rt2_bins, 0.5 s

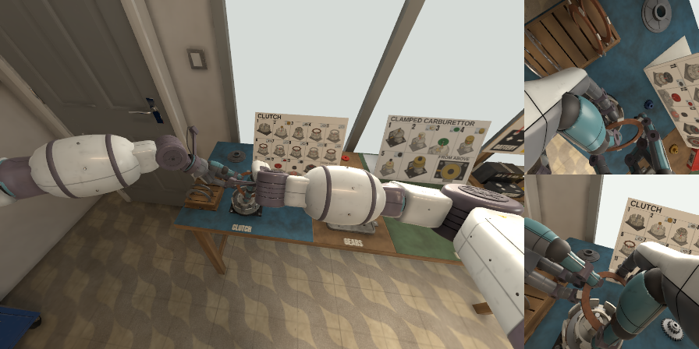R 625 102 130, 19 34 -92, 98 -8 17, 71, tips 22 -4 154, 22 118 155, 9 55 79. L 626 153 153, 10 -92 -37, -30 -38 88, 16, tips 21 -40 153, 30 -76 154, 6 -76 154. Base. Head 6 46. Camera 185 9 645, 69 8 -72, 11 -99 0

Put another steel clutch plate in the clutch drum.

0 128 128 128 126 130 128 137 128 128 128 128 128 128 128 128 128 124 170 141 137 115 117 234 129 123 126 128 131 127 128 130 128 128 128 128 128 128
